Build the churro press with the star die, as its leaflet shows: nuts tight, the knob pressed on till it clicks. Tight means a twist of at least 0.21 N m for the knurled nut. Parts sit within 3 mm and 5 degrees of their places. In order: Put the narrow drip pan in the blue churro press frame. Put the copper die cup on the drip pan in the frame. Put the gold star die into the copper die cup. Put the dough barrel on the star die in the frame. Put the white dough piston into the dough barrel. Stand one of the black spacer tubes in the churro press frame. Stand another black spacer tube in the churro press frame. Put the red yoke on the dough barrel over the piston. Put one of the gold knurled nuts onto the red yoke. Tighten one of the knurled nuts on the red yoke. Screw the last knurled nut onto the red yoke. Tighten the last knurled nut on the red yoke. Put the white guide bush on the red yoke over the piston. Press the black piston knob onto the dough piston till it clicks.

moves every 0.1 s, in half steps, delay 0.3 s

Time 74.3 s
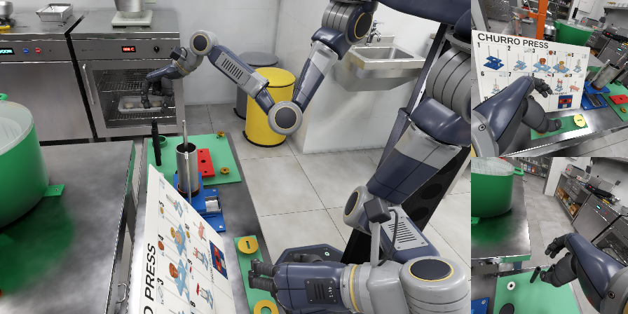C536 R444606457483595474406492534036t515521625i524572625m506572625r490540566l478539560e538599435 L524613329479567571596500528059t515491624i523416625m506416625r490459566l479461560e578615363

R503504500502500499500
hold
hold
hold
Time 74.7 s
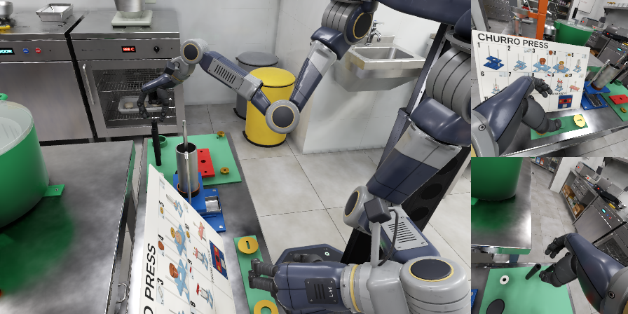C536 R442614458490598482404495527036t515521625i524572625m506572625r490540566l478539560e537599437 L524613329479567571596500528059t515491624i523416625m506416625r490459566l479461560e578615363

hold
hold
R500498500
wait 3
R503514497
R502532493
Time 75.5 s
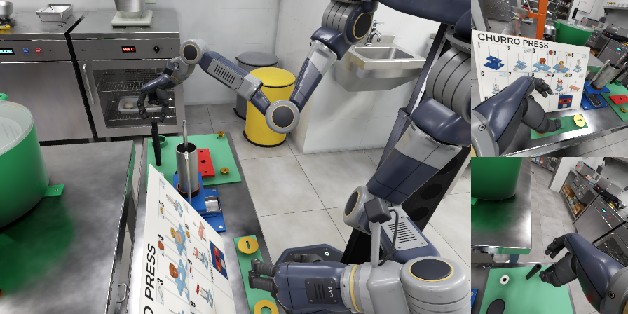C536 R442613457490598481404496528036t515521625i524572625m506572625r490540566l478539560e537599437 L524613329479567572596500528059t515491624i523416625m506416625r490459566l479461560e578615363

R499540493e517510499
R500538494e514508498
R500532494
R502524496
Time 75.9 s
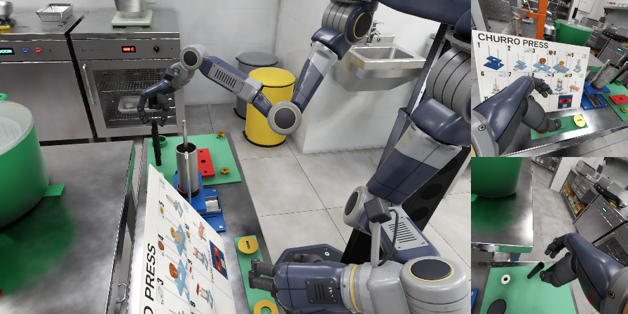C536 R442618456490598481404496528036t515521625i524572625m506572625r490540566l478539560e539601437 L524613329479567571596500528059t515491624i523416625m506416625r490459566l479461560e578615363

R502512499
hold
hold
hold
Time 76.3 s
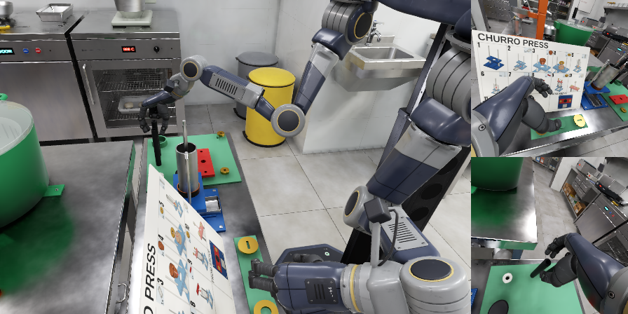C536 R442625455490598481404496528036t515521625i524572625m506572625r490540566l478539560e542602437 L524613329479567571596500528059t515491624i523416625m506416625r490459566l479461560e578615363

Rt500506500i500495500m500495500
hold
Rt500506500i500495500m500495500
Rt500506500i500495500m500495500
Rt500505500i500495500m500495500
Rt500505500i500495500m500495500
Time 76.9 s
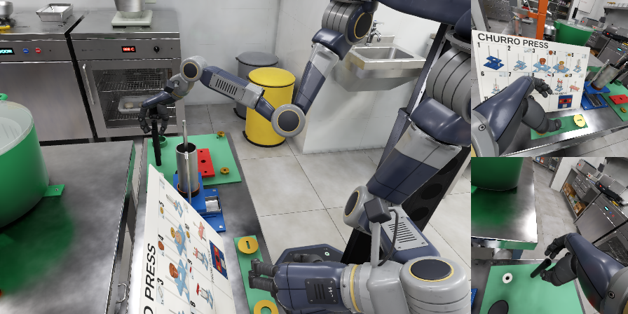C536 R442625455490598481404496528027t515526625i524568625m506568625r490540566l478539560e542602437 L524613329479567572596500528059t515491624i523416625m506416625r490459566l479461560e578615363

Rt500506500i500495500m500495500
Rt500506500i500495500m500495500
R503500500t500506500i500494500m500495500
Rt500500499i500499500m500495500
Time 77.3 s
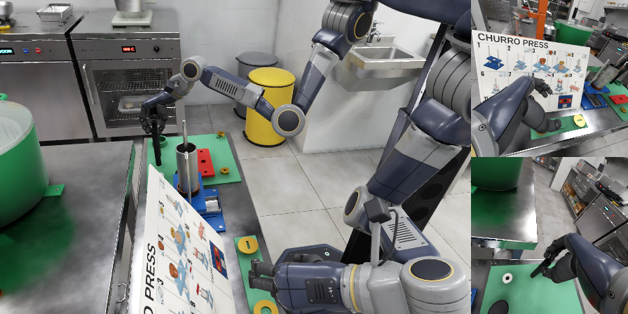C536 R442625455490598481404496528016t515531625i524562626m506563625r490540566l478539560e542602437 L524613329479567571596500528059t515491624i523416625m506416625r490459566l479461560e578615363

Rt501506498i499497499m500498499
Rt501513496i499494498m500496498r500500498l501501498
Rt502520494i499492497m499495497r500500497
Rt501516495l501501497
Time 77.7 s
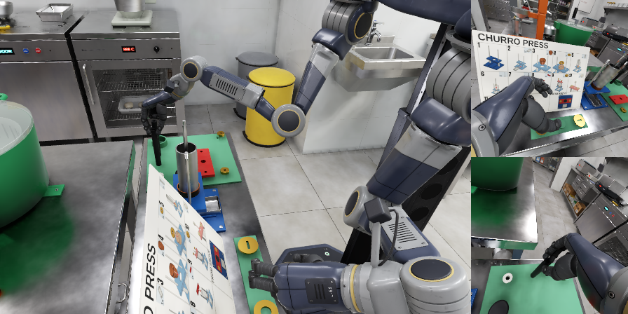C536 R442625455490598481404496528011t515533625i524560626m506558626r490540566l478539560e542602437 L524613329479567572596500528059t515491624i523416625m506416625r490459566l479461560e578615363

R501490502t501514495r500500497
R501474502t502513496m500494497r500500497l500500498
R500460500r500500497l500500498
R501456502
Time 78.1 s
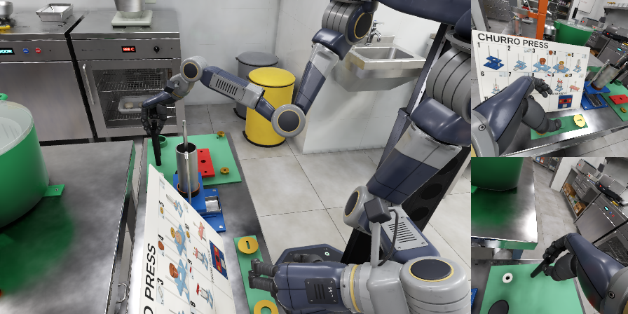C536 R442625455490598481404496528008t515536625i525559626m506559626r490540563l479540557e542602437 L524613329479567572596500528059t515491624i523416625m506416625r490459566l479461560e578615363

R503458503r500500497l500501498
R503462500
R503474500r500501497l500501498
R501488502
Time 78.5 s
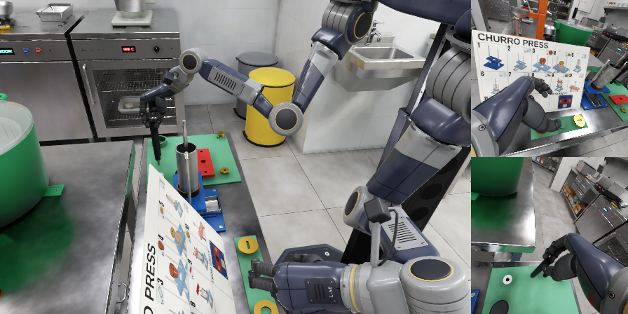C536 R442617455490598481404496528008t515535625i525559626m506558625r490540560l479540555e538600436 L524613329479567572596500528059t515491624i523416625m506416625r490459566l479461560e578615363

Rl500501498
Rr499501499
hold
R502488496500496500500
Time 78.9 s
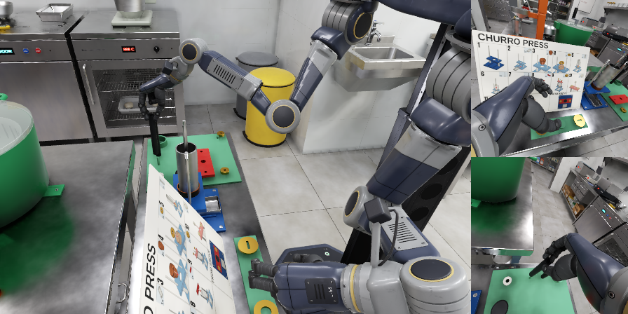C536 R442612455490598481404496528008t515535625i525559625m506558625r490541557l478542552e537599436 L524613329479567572596500528059t515491624i523416625m506416625r490459566l479461560e578615363

R504468489500490500500r500502499l500500499
R506446474501482502500
R512428453501474502500
R517420440500468500500e475464477
R519420433500466500500t501514495
